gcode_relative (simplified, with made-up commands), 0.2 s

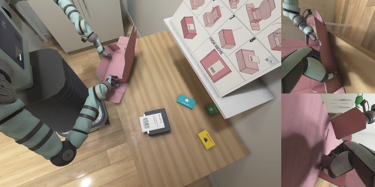R 443 -127 757, 74 -3 -67, 4 100 0, 0, tips 14 28 103, 17 38 104, 4 37 102. L 440 95 773, 60 -3 -80, 5 100 -1, 11, tips 17 -31 103, 16 -55 105, 4 -54 104. Base. Camera 418 -537 1506, 15 36 -92, 93 -36 1

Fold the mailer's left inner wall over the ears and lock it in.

T2 G91 G1 X0.0 Y0.0 Z0.0 A0.0 B0.0 C0.0 S33.3
T2 M100 (thumb) -1.0 16.2 2.2
T2 M100 (index) 0.0 -11.7 1.1
T2 M100 (middle) 0.0 -8.2 0.6
